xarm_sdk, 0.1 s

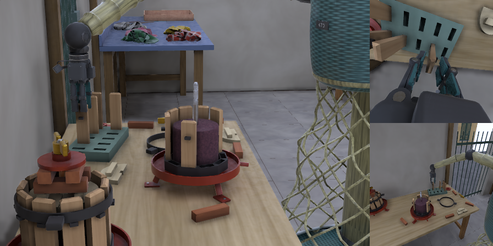R 944 -304 890, 0 0 -100, 56 83 0, 36. Base. Camera 1421 1436 1363, -42 -86 -29, -90 44 0
arm.set_servo_cartesian([944.3, -303.7, 889.7, 180.0, 0.0, 146.0])
arm.set_gripper_position(276)
base.move(0.0, 0.0, 0.0)

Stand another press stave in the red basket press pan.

arm.set_servo_cartesian([943.6, -304.3, 882.1, 179.9, 0.1, 146.1])
base.move(-0.1, 0.0, 0.0)
